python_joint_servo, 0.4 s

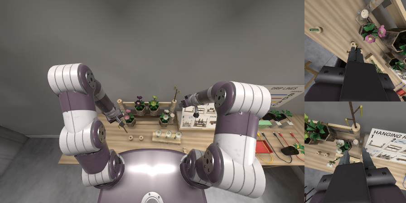R joints 14 -6 51 99 54 19 -84, 461 -227 1215, 45 17 -88, 35 -94 0, 40. L joints 10 23 12 134 24 -2 -1, 372 247 1142, 21 5 -98, 55 -83 7, 5. Torso joints 941. Base. Head 0 52. Camera 18 0 1810, 62 0 -79, 0 -100 0
right.servo_j([0.244, -0.109, 0.899, 1.721, 0.950, 0.338, -1.463])
right.gripper.move(0.040)
left.servo_j([0.174, 0.407, 0.204, 2.344, 0.427, -0.039, -0.016])
left.gripper.move(0.005)
torso.move(0.941)
base.move(0.000, 0.000, 0.000)
head.move(0.002, 0.902)

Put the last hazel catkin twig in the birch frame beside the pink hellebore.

right.servo_j([0.315, -0.292, 1.120, 1.822, 1.394, 0.274, -1.911])
left.servo_j([0.289, 0.458, -0.096, 2.230, 0.171, 0.470, 0.146])
left.gripper.move(0.000)
torso.move(0.937)
